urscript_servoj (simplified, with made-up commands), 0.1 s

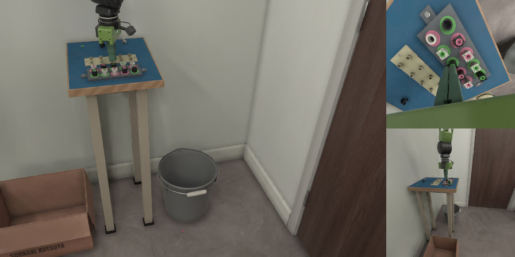R joints 4 60 101 0 19 63, 873 -55 834, 0 0 -100, -92 -39 0, 0. Torso joints 815. Camera -46 -848 1401, 73 37 -58, 47 -88 4
servoj([0.0676, 1.0542, 1.7593, 0.0012, 0.3281, 1.1051])
rq_move(255)
set_torso([0.815])

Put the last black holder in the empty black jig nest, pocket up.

servoj([0.0552, 1.0544, 1.7399, 0.0011, 0.3475, 0.9606])
rq_move(186)
